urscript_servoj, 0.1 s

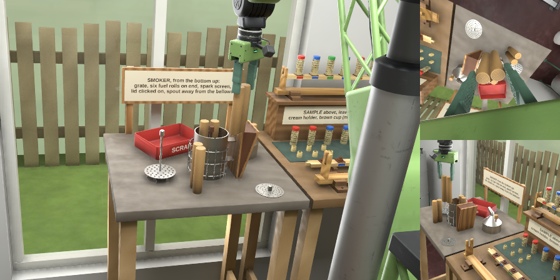R joints -4 21 102 0 56 -33, 764 52 302, 1 0 -100, -60 80 0, 56. Torso joints 575. Base. Camera -446 497 681, 88 -27 -39, -25 -96 9
servoj([-0.0734, 0.3739, 1.7850, -0.0003, 0.9748, -0.5674])
rq_move(118)
set_torso([0.575])
set_base([0.000, 0.000, 0.0000])

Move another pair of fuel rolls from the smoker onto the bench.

servoj([-0.0665, 0.3668, 1.8482, -0.0012, 0.9195, -0.4777])
rq_move(125)
